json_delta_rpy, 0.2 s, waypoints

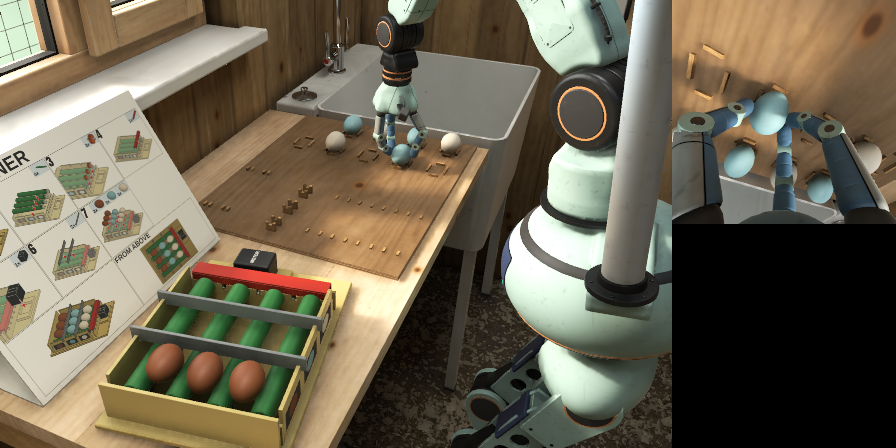R 376 -227 44, 0 0 -100, 100 0 0, 29, tips 0 -46 147, 9 6 147, -9 6 147. Base. Camera -12 955 650, 34 -77 -55, -91 -41 0

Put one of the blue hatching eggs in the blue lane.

{"arm": {"position": {"x": 0.8, "y": -0.1, "z": -0.3}, "rotation": {"roll": 0.0, "pitch": -0.1, "yaw": 0.0}, "grip": 0.10, "thumb": {"thumb_x": 0.0, "thumb_y": 8.8, "thumb_z": -1.0}, "index": {"index_x": -4.0, "index_y": -5.7, "index_z": -2.9}, "middle": {"middle_x": 3.9, "middle_y": -5.5, "middle_z": -2.8}}}
